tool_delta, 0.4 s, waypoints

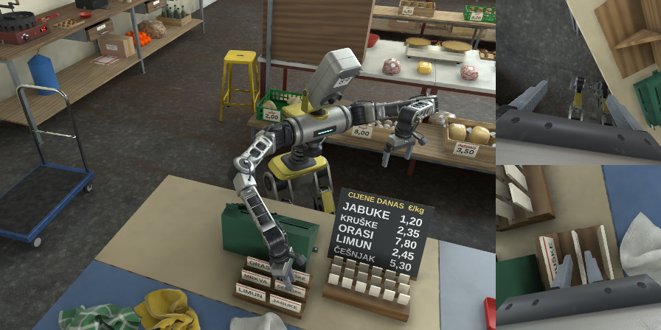R 147 1147 866, 31 94 -13, -35 -1 -94, 24. L 607 938 1314, 0 100 0, -90 0 -44, 110. Base. Camera 1235, 0 59 81, 100 0 0

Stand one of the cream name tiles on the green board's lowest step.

R494500517500500499476 L500501500 B500500500
